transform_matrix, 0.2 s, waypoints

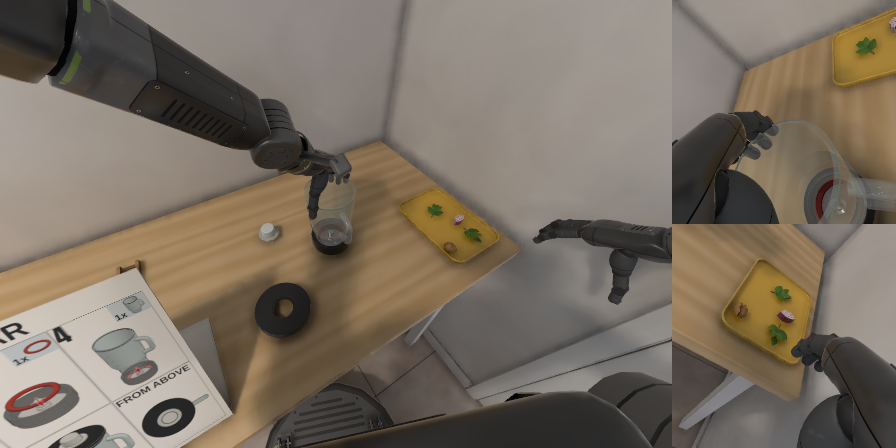R 246 -505 122, 0 0 -100, 96 27 0, 96, tips 15 -25 116, 21 119 116, 4 120 118, -12 119 114, -28 116 93. L 471 -66 165, 0 -2 -100, -76 65 -1, 96, tips 15 8 123, 22 -115 118, 4 -111 125, -12 -106 122, -28 -103 103. Base. Head -10 49. Camera 71 -17 544, 64 -11 -76, -17 -99 0
right matrix: -0.265 0.964 -0.001 0.246 0.964 0.265 0.003 -0.505 0.003 0.000 -1.000 0.122; gripper: 0.096; thumb: 0.015 -0.025 0.116; index: 0.021 0.119 0.116; middle: 0.004 0.120 0.118; ring: -0.012 0.119 0.114; little: -0.028 0.116 0.093
left matrix: -0.654 -0.756 -0.004 0.471 -0.756 0.654 -0.019 -0.066 0.017 -0.009 -1.000 0.165; gripper: 0.096; thumb: 0.015 0.008 0.123; index: 0.022 -0.115 0.118; middle: 0.004 -0.111 0.125; ring: -0.012 -0.106 0.122; little: -0.028 -0.103 0.103
base: 0.000 0.000 0.000
head: -0.170 0.850

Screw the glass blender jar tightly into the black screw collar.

right matrix: -0.265 0.964 -0.001 0.246 0.964 0.265 0.002 -0.505 0.003 0.000 -1.000 0.122; thumb: 0.015 -0.025 0.115; index: 0.021 0.118 0.116; ring: -0.012 0.120 0.113; little: -0.028 0.117 0.092
left matrix: -0.456 -0.890 0.000 0.469 -0.890 0.456 -0.018 -0.067 0.015 -0.008 -1.000 0.168; gripper: 0.092; thumb: 0.011 -0.022 0.124; index: 0.019 -0.087 0.126; middle: 0.006 -0.087 0.127; ring: -0.010 -0.098 0.124; little: -0.028 -0.104 0.103
